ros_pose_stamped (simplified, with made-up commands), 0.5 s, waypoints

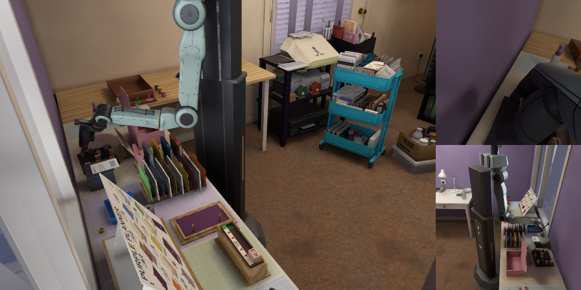R 274 -518 115, 30 -29 -91, -59 -80 6, 18, tips 20 31 148, 20 82 150, 8 52 89, -13 48 79. Base. Camera 1169 617 888, -77 -37 -52, -42 91 -4
pose: {position: {x: 0.2740, y: -0.5176, z: 0.1150}, orientation: {x: 0.930, y: -0.298, z: 0.193, w: 0.094}}
gripper: {position: 0.0175}
thumb: {thumb_x: 0.0196, thumb_y: 0.0306, thumb_z: 0.1482}
index: {index_x: 0.0203, index_y: 0.0822, index_z: 0.1500}
middle: {middle_x: 0.0080, middle_y: 0.0522, middle_z: 0.0891}
ring: {ring_x: -0.0133, ring_y: 0.0483, ring_z: 0.0794}
base: {forward: 0.0000, left: 0.0000, turn_left: 0.000}

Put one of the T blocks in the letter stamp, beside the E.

pose: {position: {x: 0.2122, y: -0.6059, z: 0.0738}, orientation: {x: 0.921, y: -0.363, z: 0.130, w: 0.051}}
thumb: {thumb_x: 0.0198, thumb_y: 0.0305, thumb_z: 0.1483}
index: {index_x: 0.0202, index_y: 0.0819, index_z: 0.1499}
middle: {middle_x: 0.0081, middle_y: 0.0521, middle_z: 0.0886}
ring: {ring_x: -0.0134, ring_y: 0.0490, ring_z: 0.0786}
